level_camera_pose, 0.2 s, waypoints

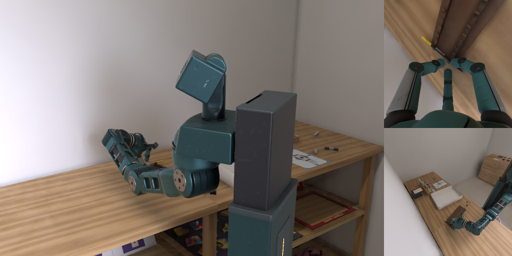R -207 699 1754, 22 83 51, -67 51 -54, 15, tips 0 -16 152, 13 8 152, -14 8 152. Base. Camera 747, 0 30 95, 100 0 0
R448675688522583551433551446015t500500500i500500500m500500500 B500500500

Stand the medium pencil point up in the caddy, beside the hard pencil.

R448675689522583551433551446015m499500500
